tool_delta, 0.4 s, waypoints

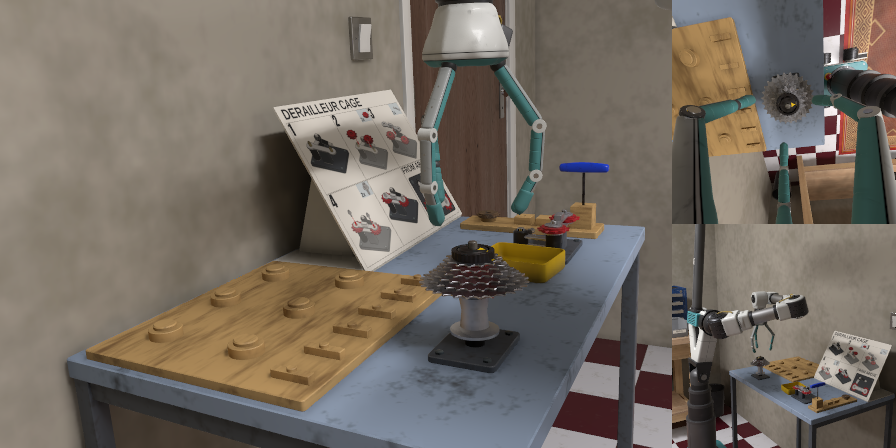R 127 152 698, -3 100 0, 36 1 -93, 97, tips 0 -56 199, 47 27 200, -48 27 200. Camera 322, -2 23 97, 100 7 0

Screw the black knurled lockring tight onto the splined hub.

R461477416519475474502t500499500i501500500m499501500
